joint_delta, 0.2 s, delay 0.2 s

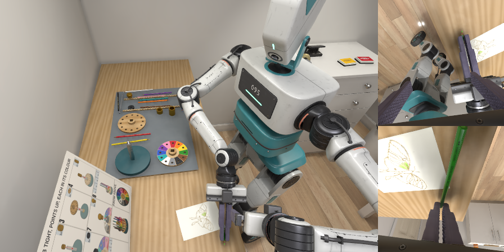R joints 75 -12 -98 83 -136 46 47, 403 310 871, 31 66 -68, -90 44 2, 7. L joints 73 82 -62 106 122 -103 91, 324 331 997, -25 -43 -87, 87 -50 0, 128. Torso joints 344. Base. Camera 622 487 1640, -29 -64 -71, -92 39 2

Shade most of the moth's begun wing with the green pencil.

R491524549504575518527493
